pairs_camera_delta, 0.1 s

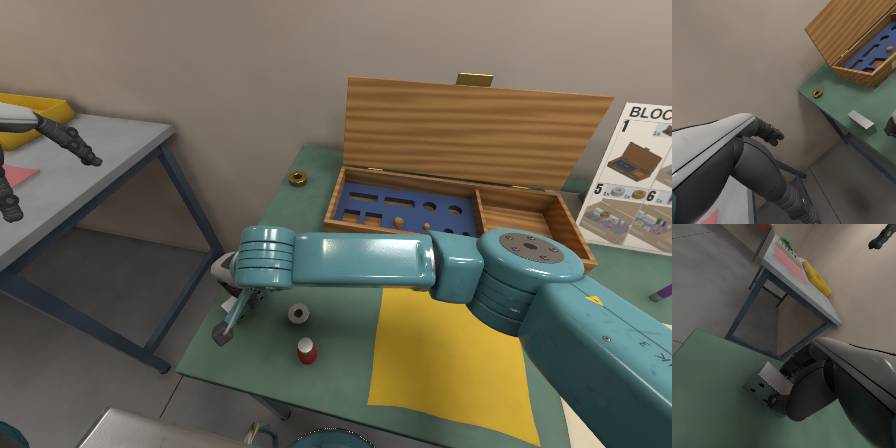R -170 134 489, 1 67 74, -79 -45 42, 20, tips 15 30 124, 21 64 125, 4 65 125. L -384 -57 359, 0 67 74, -21 73 -66, 96, tips 15 12 123, 21 -106 124, 4 -106 125. Base. Head 12 48. Camera 495, 0 -67 -74

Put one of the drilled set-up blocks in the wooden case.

R: position x=-1 y=-13 z=-15 rotation rx=+0.1 ry=-0.1 rz=+0.1 grip=-15 thumb thumb_x=+2 thumb_y=+25 thumb_z=-9 index index_x=-1 index_y=-16 index_z=-6 middle middle_x=+0 middle_y=-8 middle_z=-3 | L: position x=+0 y=+0 z=+0
